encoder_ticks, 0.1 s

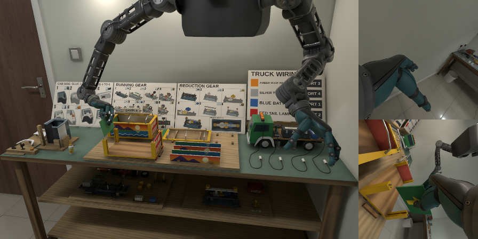R joints 7 71 -75 51 -3 85 -23, 215 -514 170, 53 47 -71, -40 87 28, 0, tips 15 40 124, 24 53 125, 6 54 125, -10 43 56. L joints -49 18 4 130 -34 -53 138, 323 398 281, 74 -8 -67, -1 -99 12, 96, tips 15 12 123, 21 -106 124, 4 -106 125, -13 -107 122. Torso joints 651. Base. Camera 1062 425 642, -80 -49 -36, -51 86 -3
2126,2854,1192,2631,2016,3010,1786,0,15,40,124,24,53,125,6,54,125,-10,43,56,1494,2254,2097,3527,1658,1441,3623,96,15,12,123,21,-106,124,4,-106,125,-13,-107,122,651,0,0,2048

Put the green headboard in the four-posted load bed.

2122,2852,1193,2628,2021,3010,1780,0,19,60,116,22,43,122,5,45,120,-10,43,56,1494,2254,2097,3527,1658,1441,3623,96,15,12,123,21,-106,124,4,-106,125,-13,-107,122,651,0,0,2048
